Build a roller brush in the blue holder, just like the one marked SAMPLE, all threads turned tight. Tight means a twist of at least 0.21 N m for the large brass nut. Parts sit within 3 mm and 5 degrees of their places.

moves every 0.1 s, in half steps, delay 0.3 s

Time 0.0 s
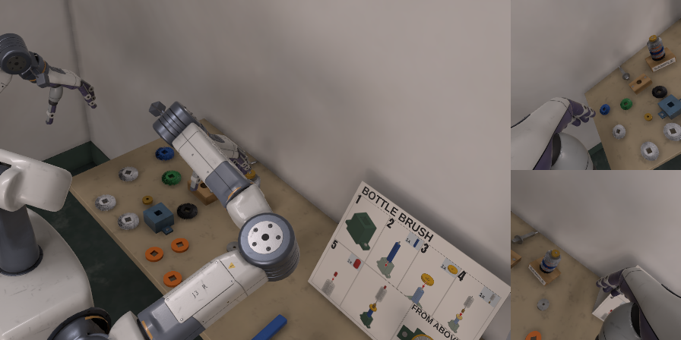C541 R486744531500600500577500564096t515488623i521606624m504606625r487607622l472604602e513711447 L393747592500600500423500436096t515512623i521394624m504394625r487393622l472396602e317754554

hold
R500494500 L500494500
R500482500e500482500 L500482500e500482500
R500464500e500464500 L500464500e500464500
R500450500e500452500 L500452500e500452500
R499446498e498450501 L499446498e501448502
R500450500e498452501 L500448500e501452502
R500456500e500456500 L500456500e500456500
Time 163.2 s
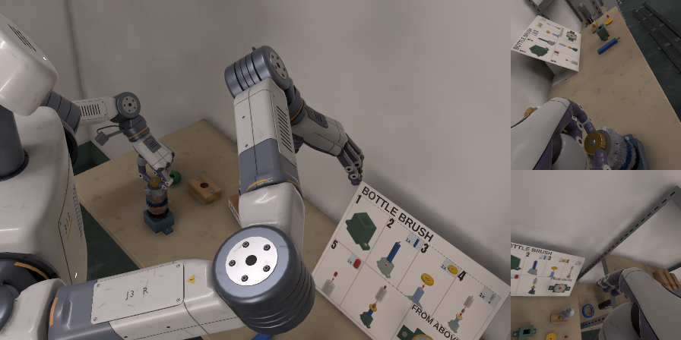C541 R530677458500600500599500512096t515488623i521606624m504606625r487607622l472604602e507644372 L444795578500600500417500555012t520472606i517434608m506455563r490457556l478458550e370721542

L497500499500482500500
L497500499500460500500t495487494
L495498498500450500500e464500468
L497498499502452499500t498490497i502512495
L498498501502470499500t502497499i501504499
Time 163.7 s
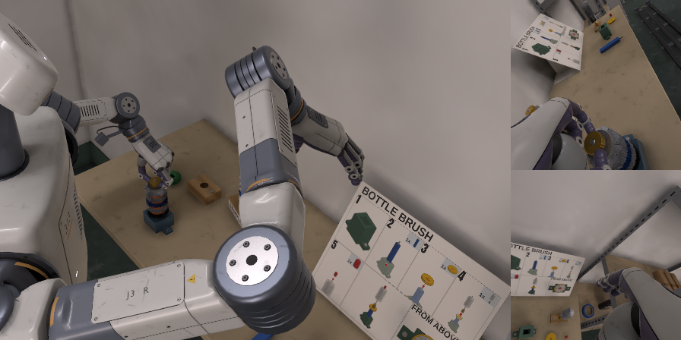C541 R530677458500600500599500512096t515488623i521606624m504606625r487607622l472604602e507644372 L444795578500600499410500544012t519471606i517435607m506455563r490457556l478458550e368721539

Lt504501500i500499500
L501500502500498500500t504504501i500497500
Lt502505500i499496499
Lt500506501i499495500m500501505r500502504l500501504
Lt498503499m500500506r500501504l500501503
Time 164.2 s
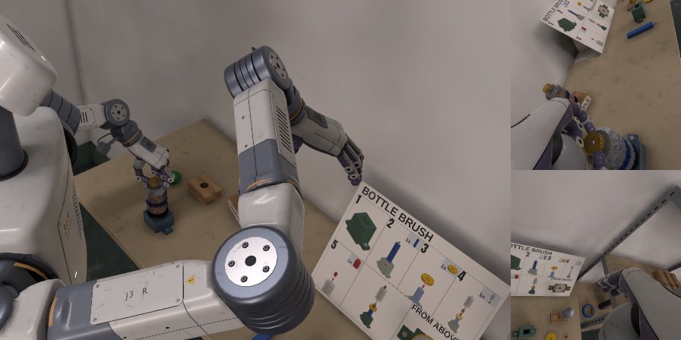C541 R530677458500600500599500512096t515488623i521606624m504606625r487607622l472604602e507644372 L443795578500600500403500524014t518473607i517432608m506455563r490457556l478458550e363721535

Li500499500m500500506r500502507l501502506
L500498500t498504500i499495500m500500506r500501504l500500503
L500486500500498500500t498512508i499490507m500501505r500500504l500500503
L500472500500490500500t498511508m500501504r500500502l500500502
L498454496500462500500i499493506r500500502e467492471
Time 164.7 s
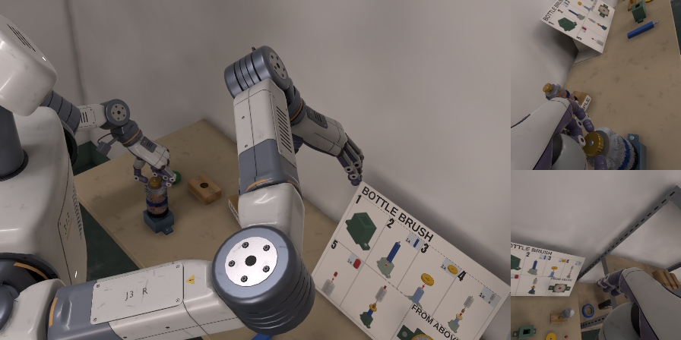C541 R530677458500600500599500512096t515488623i521606624m504606625r487607622l472604602e507644372 L443794578500600500403500524022t517479606i517427608m506456570r490459562l478460556e363721535

L497440493500430500500t498503503i499497503r500500502e459516433
L494430487500410500500r500500502l501500501e475560391
L493430484500408500500t500501501i500499501r500501501e499578384
L490442483500430500500e504552417
L491454484500458500500l500501501
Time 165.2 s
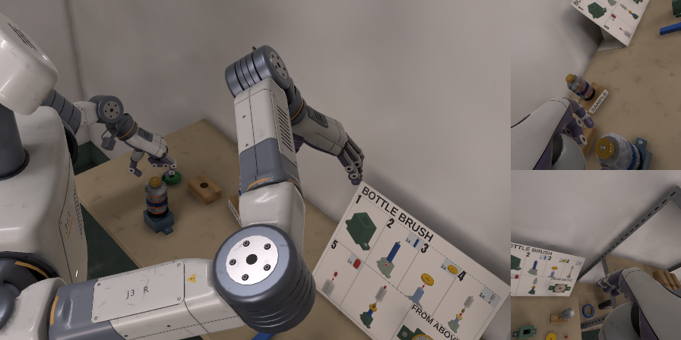C541 R530677458500600500599500512096t515488623i521606624m504606625r487607622l472604602e507644372 L443782576500600500402500480039t514490615i515416616m506457574r490459565l478460558e356725522

L496476491500482500500
hold
hold
L500500500498500501500
hold
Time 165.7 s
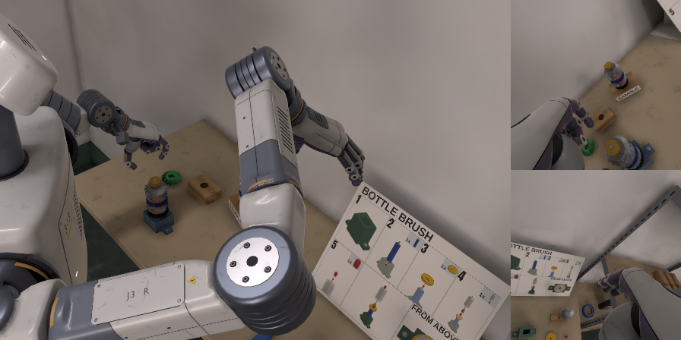C541 R530677458500600500599500512096t515488623i521606624m504606625r487607622l472604602e507644372 L441772573501600500415501447040t515491615i515416617m506457574r490460566l479461559e356732510

hold
hold
hold
hold
hold
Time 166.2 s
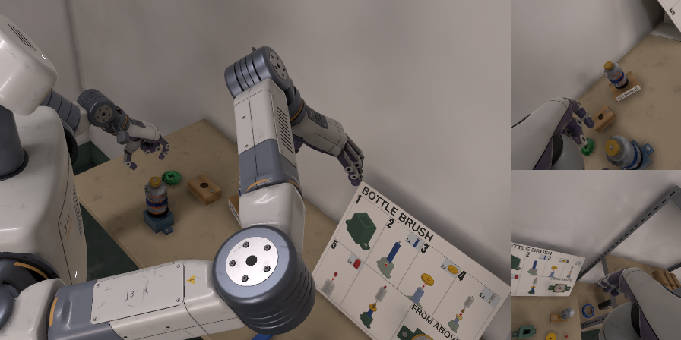C541 R530677458500600500599500512096t515488623i521606624m504606625r487607622l472604602e507644372 L441772573500600500415500447040t515491615i515416617m506457574r490460566l479461559e356732510

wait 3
L501502502
hold
L500500500
hold
hold
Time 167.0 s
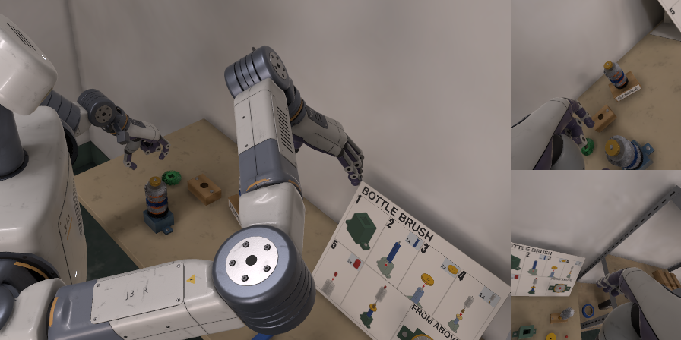C541 R530677458500600500599500512096t515488623i521606624m504606625r487607622l472604602e507644372 L441772573500600500415500447040t515491615i515416617m506457574r490460566l479461559e357732510

hold
hold
hold
hold
hold
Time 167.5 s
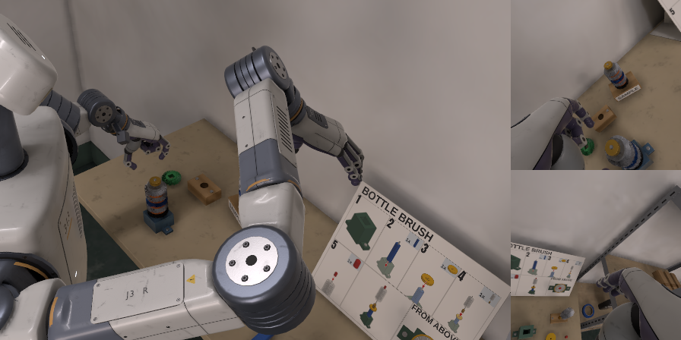C541 R530677458500600500599500512096t515488623i521606624m504606625r487607622l472604602e507644372 L441772573500600500415500447040t515491615i515416617m506457574r490460566l479461559e357732510

hold
hold
hold
hold
hold
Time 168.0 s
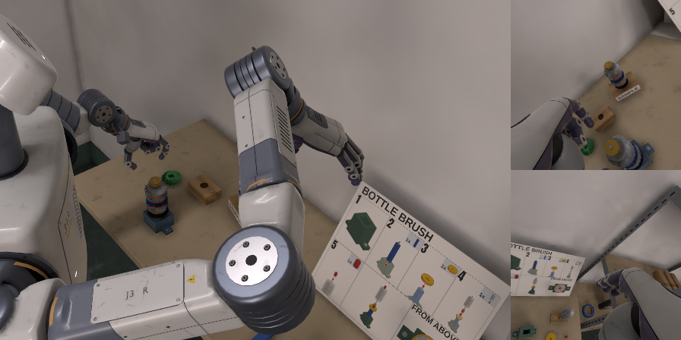C541 R530677458500600500599500512096t515488623i521606624m504606625r487607622l472604602e507644372 L441772573500600500415500447040t515491615i515416617m506457574r490460566l479461559e357732510

done
